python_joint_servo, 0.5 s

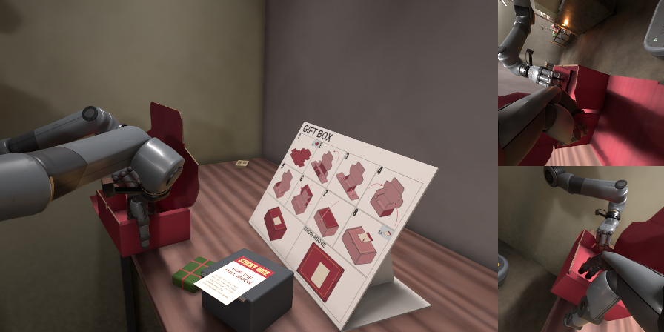R joints 49 54 -52 94 104 -61 -51, 567 -114 53, -3 9 -100, 7 99 9, 77, tips 17 0 124, 28 93 125, 6 94 125, -17 92 121. L joints 27 24 -12 92 66 -82 -93, 620 135 43, 47 -16 -87, 31 95 0, 0, tips 15 -39 123, 24 -54 125, 6 -51 124, -13 -47 119. Torso joints 610. Base. Camera 402 -856 429, 49 82 -29, 86 -51 2
right.servo_j([0.857, 0.951, -0.911, 1.638, 1.816, -1.059, -0.883])
right.gripper.move(0.077)
right.move_thumb(0.017, 0.000, 0.124)
right.move_index(0.028, 0.093, 0.125)
right.move_middle(0.006, 0.094, 0.125)
right.move_ring(-0.017, 0.092, 0.121)
left.servo_j([0.465, 0.413, -0.202, 1.611, 1.159, -1.435, -1.619])
left.gripper.move(0.000)
left.move_thumb(0.015, -0.039, 0.123)
left.move_index(0.024, -0.054, 0.125)
left.move_middle(0.006, -0.051, 0.124)
left.move_ring(-0.013, -0.047, 0.119)
torso.move(0.610)
base.move(0.000, 0.000, 0.000)

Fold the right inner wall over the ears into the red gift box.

right.servo_j([0.863, 0.940, -0.910, 1.618, 1.823, -1.075, -0.905])
right.move_index(0.027, 0.093, 0.125)
right.move_ring(-0.017, 0.093, 0.121)
left.servo_j([0.468, 0.411, -0.202, 1.600, 1.160, -1.433, -1.624])
left.move_thumb(0.018, -0.062, 0.113)
left.move_index(0.023, -0.039, 0.119)
left.move_middle(0.006, -0.046, 0.122)
left.move_ring(-0.012, -0.040, 0.115)
